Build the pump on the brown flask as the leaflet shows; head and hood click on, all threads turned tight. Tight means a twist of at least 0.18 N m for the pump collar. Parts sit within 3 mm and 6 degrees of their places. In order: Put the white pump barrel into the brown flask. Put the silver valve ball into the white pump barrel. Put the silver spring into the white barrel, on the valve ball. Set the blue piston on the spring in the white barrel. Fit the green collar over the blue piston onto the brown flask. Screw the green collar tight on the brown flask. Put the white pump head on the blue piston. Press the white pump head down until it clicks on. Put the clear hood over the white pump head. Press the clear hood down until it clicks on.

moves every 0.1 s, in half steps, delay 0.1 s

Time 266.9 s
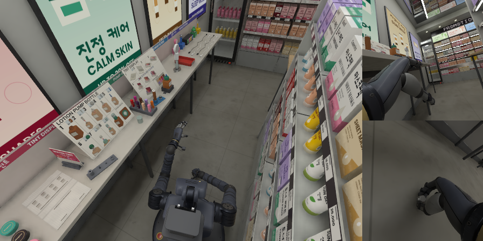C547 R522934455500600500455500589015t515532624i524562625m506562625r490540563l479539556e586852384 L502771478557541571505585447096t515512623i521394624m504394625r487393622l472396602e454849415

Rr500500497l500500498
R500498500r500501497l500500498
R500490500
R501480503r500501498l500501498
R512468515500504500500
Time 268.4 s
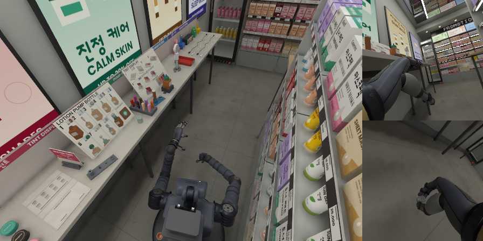C547 R541896481500600500474500597015t515532624i524562625m506562625r490542556l478542551e594833394 L502771478557541571505585447096t515512623i521394624m504394625r487393622l472396602e454849415

R522394508500514500500e527448508
R520392503500514500500
R520392503500514500500
R520392503500512500500
R521392501498512499500
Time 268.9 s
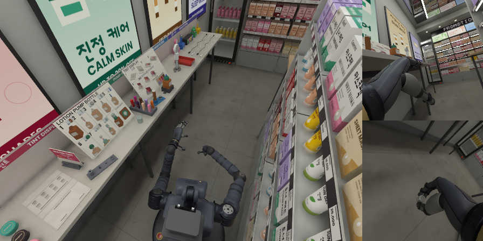C547 R547867483500600500487500599015t515532624i524562625m506562625r490542556l478542551e601820396 L502771478557541571505585447096t515512623i521394624m504394625r487393622l472396602e454849415

R519392501498512499500e510442508
R520392503501514498500e509440505
R520392503500514500500e505446504
R518394503500514500500e500446504
R518400503500512500500
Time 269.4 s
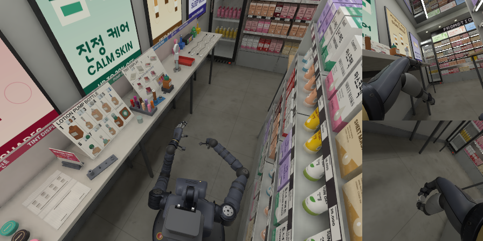C547 R552838483500600500499500600015t515532624i524562625m506562625r490542556l478542551e604805397 L502771478557541571505585447096t515512623i521394624m504394625r487393622l472396602e454849415

R516408502500510500500
R513434500498508499500
R508458501
R502480501500502500500
hold
